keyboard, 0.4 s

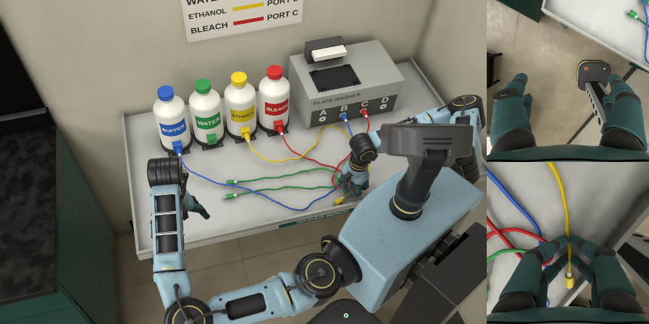R 319 1308 878, 0 100 0, 64 0 -77, 0, tips 18 -7 133, 19 9 133, -19 12 133, -19 -7 133. L -192 1009 580, 0 100 0, 79 0 62, 112, tips 19 66 131, 19 -66 131, -19 -66 131, -19 66 131. Base. Camera 1325, -3 79 61, 100 4 0

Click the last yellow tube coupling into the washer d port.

R> d50 w42 q8 thumb 0 33 -25 index 0 -39 -41 middle 0 -46 -41 ring 0 40 -42 L> d1
